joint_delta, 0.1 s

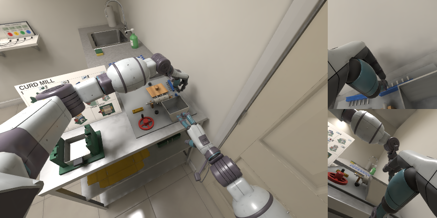R joints -4 35 -28 131 -7 -16 32, 480 -28 981, 63 44 -64, 53 36 77, 119, tips 21 -13 152, 30 129 154, 6 129 155. L joints 69 32 -70 85 66 -51 1, 775 15 989, 5 -6 -100, -67 74 -8, 0, tips 22 -48 150, 25 -68 151, 9 -54 90. Torso joints 568. Base. Camera 105 12 1546, 66 11 -75, 16 -99 0

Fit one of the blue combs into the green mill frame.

R500500500500500501500500t500501500i500499500m500500500 L486492497490471516517505t499512503i498489504m500500503 B500500500
